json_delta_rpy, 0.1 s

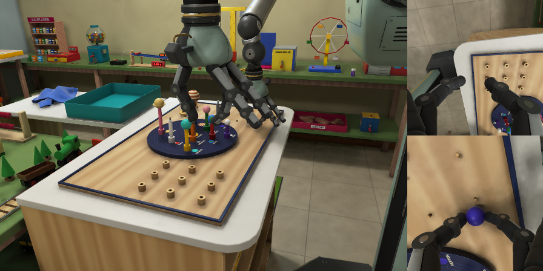R 375 -212 34, -3 1 -100, -91 41 4, 23, tips 0 -20 145, 23 100 132, 0 21 146, -23 99 132. L 407 360 252, 0 0 -100, 96 -28 0, 27, tips 0 23 145, 23 -103 129, 0 -22 146, -23 -103 129. Base. Camera 276 857 435, 24 -89 -40, -97 -25 -3

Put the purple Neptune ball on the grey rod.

{"right": {"position": {"x": 2.7, "y": 1.2, "z": 12.7}, "grip": 0.06, "thumb": {"thumb_x": 0.0, "thumb_y": 1.9, "thumb_z": 0.4}, "index": {"index_x": 0.0, "index_y": -1.0, "index_z": 1.8}, "middle": {"middle_x": 0.0, "middle_y": -1.0, "middle_z": 0.3}, "ring": {"ring_x": 0.0, "ring_y": -2.4, "ring_z": 1.9}}}
